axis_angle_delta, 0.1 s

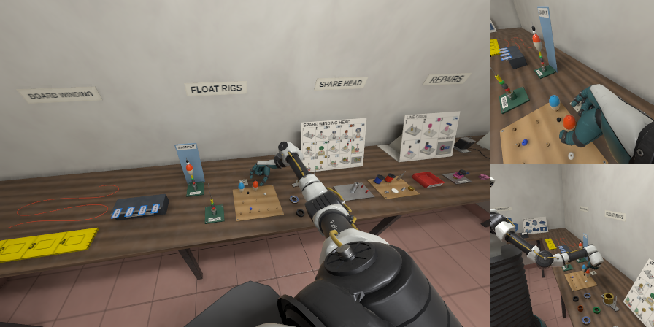R 511 -424 93, -10 57 -82, 98 18 0, 37, tips 15 11 124, 15 82 125, 6 44 74, -10 40 66, -22 39 60. Base. Head -34 40. Camera 71 -53 708, 62 -42 -66, -56 -83 1

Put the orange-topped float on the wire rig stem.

position: 0.1 0.0 -2.0; gripper: 2.2; thumb: 0.0 1.1 0.0; index: 0.0 -1.2 0.0; middle: 0.0 0.0 0.0; ring: 0.0 0.0 0.0; little: 0.1 0.0 -0.1
base: 0.0 0.0 0.0
